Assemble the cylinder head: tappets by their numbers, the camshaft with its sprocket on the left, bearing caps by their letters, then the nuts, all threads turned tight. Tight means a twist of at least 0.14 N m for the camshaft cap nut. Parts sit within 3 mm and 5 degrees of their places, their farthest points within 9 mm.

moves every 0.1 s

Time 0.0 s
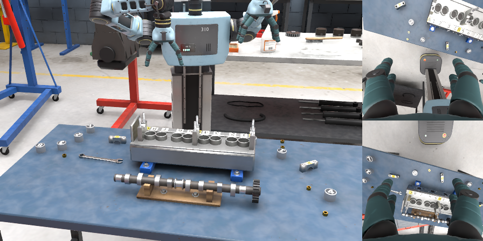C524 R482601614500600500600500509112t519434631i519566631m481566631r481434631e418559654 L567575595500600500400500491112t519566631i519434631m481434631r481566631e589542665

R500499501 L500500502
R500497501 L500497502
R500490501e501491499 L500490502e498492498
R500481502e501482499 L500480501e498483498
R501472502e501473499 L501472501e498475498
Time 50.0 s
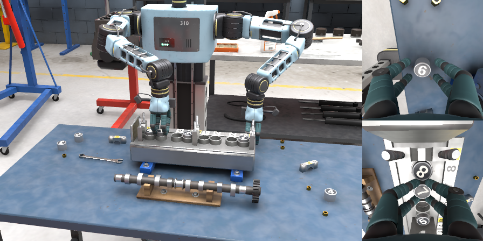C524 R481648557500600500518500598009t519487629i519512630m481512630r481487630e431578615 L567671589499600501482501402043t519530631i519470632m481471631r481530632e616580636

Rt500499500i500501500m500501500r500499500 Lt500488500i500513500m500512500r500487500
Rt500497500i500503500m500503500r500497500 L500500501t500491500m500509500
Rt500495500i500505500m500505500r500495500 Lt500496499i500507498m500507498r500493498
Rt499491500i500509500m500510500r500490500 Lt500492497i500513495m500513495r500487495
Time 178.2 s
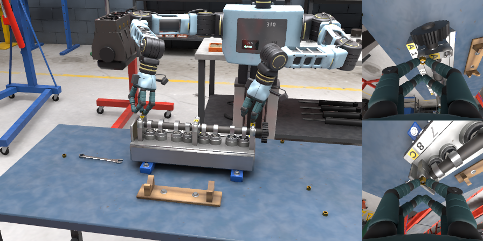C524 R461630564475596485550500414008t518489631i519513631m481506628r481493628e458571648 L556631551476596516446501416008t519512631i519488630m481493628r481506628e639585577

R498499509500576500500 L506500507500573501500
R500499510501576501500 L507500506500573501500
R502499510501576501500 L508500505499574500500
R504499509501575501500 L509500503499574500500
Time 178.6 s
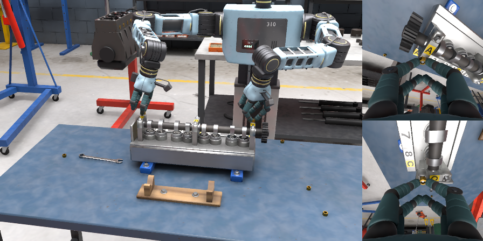C524 R461630567472596506481500402008t518489631i519513631m481506628r481493628e461570639 L558631553491595529405500469008t519512631i519488630m481493628r481506628e629583578

R505499509500575501500e513501474 L509500502499574500500
R507499508500575501500 L509500500500573500500t500494498i500513494
R508499507500575501500 L508500499500569500500
R509499505500575500500 L507500498500559499500
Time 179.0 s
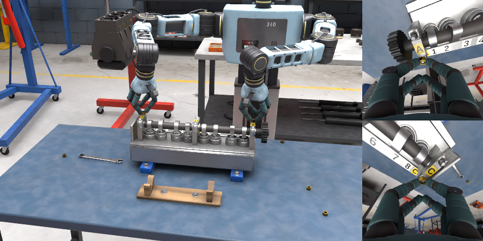C524 R463630570487596527410500456008t518489631i519513631m481506628r481493628e465571632 L562631552515596525415499553009t519513631i519488630m481493628r481506628e619580580

R509499504500575500500 L505499499500545499500
R509499502500575500500e502502496 L504500500500528499500
R509499500500575501500
R509499498500575501500
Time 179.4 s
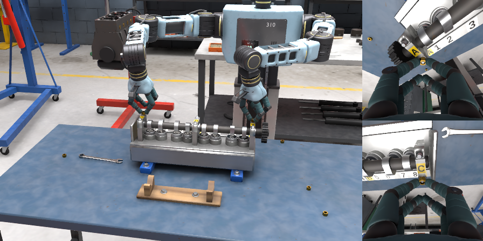C524 R466631570510596528406500535008t518488631i519512631m481506628r481493628e465572631 L562631551523595520436499577009t519513631i519488630m481493628r481506628e616579581

R508498498500571500500
R506499497500561500500
R505499498500546500500
R503499499500528500500
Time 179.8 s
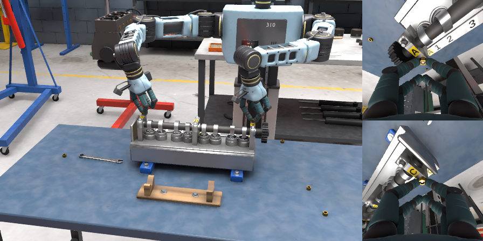C524 R468631568525595516445500584008t518487631i519512631m481506628r481493628e463573636 L562631551523595519436499577009t519513631i519488630m481493628r481506628e616579580

hold
hold
hold
L502500503
hold
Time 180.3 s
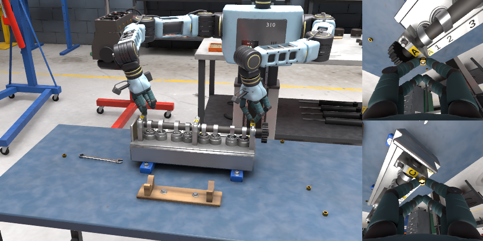C524 R468631568526595514452500588008t518487631i519512631m481506628r481493628e462573637 L562631551523595519436499577009t519513631i519488630m481493628r481506628e616579581

R501498502500495500500t500505498i500493497m500497499r500503499 L502500503500495500500t499496499i501508497m500503499r500497499
R501498503500484500500t500501500i500499500m500499500r500501500 L501499504500484500500t500499500i500501500m500501500r500499500
R499498505500468500500t500498500i500502500m500502500r500498500 L499499505500469500500t500502500i500498500m500498500r500502500
R497498506500450500500t500496500i500504500m500504500r500496500e510496483 L497499506500452499500t500504500i500497500m500496500r500504500
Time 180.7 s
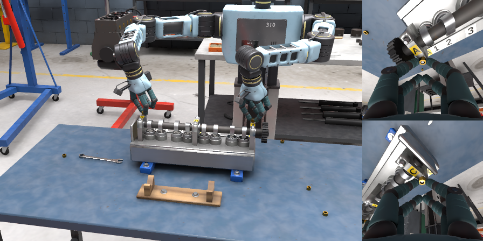C524 R468630569523595519436500576012t518485631i519513631m481507629r481492629e463573636 L562631552519595523423500564012t519514631i519486630m481492629r481507628e617579580

R496497506500436500500t500495500i500505500m500505500r500496500e511495481 L496500506500439499500t500505500i500497500m500496500r500504500
R494497505500429501500i500504500e510493483 L495501504500432500500
R494498503500426500500m500505501r500497501 L494502502500433500500m500496501r500504501
R493499501500425500500i500502500m500506502r500495502 L495502501500442500500i500499500m500495501r500506501
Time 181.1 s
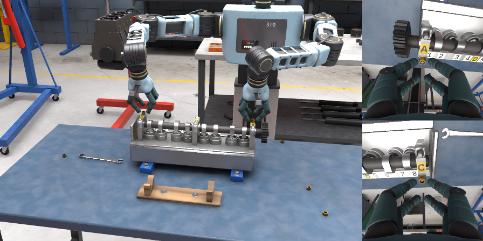C524 R465630570504596529401500512020t518481631i519517631m481512629r481488629e465572631 L559632553500596529400500499019t519518631i519484630m481488629r481511629e623582579

R493499500500424500500m500506502r500494502 L496500501501456500500i500498501m500494502r500506502
R492499499500424500500e497496505 L498500501501473500500r500505502
R493499497500424500500m500503501r500496501e494496511 Lm500496502r500504502
R495499495500424501500e493494513 Li500499500m500498501
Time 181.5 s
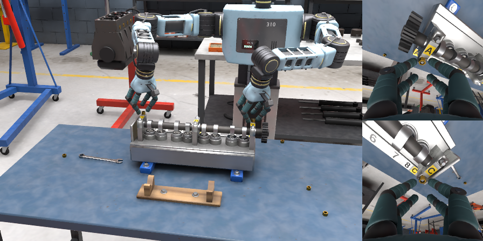C524 R462630570484596524418500443021t518481631i519518631m481517631r481483631e464571633 L558632553491595529405500469020t519518631i519482631m481483631r481517631e628583578

R496499494500424501500m500502500
R498499493500424500500 Lm500499500r500501500
R500498493501424500500m500501500
R501499493500424500500
